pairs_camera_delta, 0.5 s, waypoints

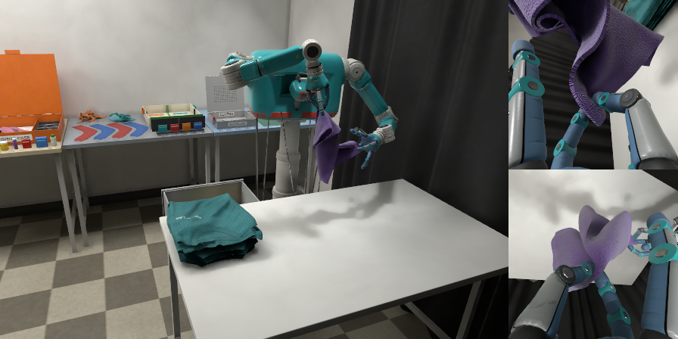R 252 -238 1421, 23 87 44, 97 -17 -17, 1, tips 0 -6 124, 76 0 122, 0 8 126, -76 0 122. L 425 -82 1535, -74 35 -58, -59 9 80, 0, tips 0 8 120, 81 0 120, 0 -4 119, -75 0 122. Base. Camera 1615, 3 -92 -39

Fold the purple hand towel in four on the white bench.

R: position x=-27 y=+27 z=+3 rotation rx=+1.0 ry=+5.9 rz=+0.9 grip=-1 thumb thumb_x=+0 thumb_y=+28 thumb_z=-21 index index_x=+1 index_y=+0 index_z=-1 middle middle_x=+0 middle_y=-39 middle_z=-35 ring ring_x=-1 ring_y=+0 ring_z=+0 | L: position x=+28 y=-43 z=-24 rotation rx=+5.1 ry=+4.1 rz=-13.7 thumb thumb_x=+0 thumb_y=-16 thumb_z=-12 index index_x=+5 index_y=+0 index_z=-3 middle middle_x=+0 middle_y=+23 middle_z=-19 ring ring_x=+0 ring_y=+0 ring_z=+0 | base forward=+0 left=+0 turn_left=+0.0
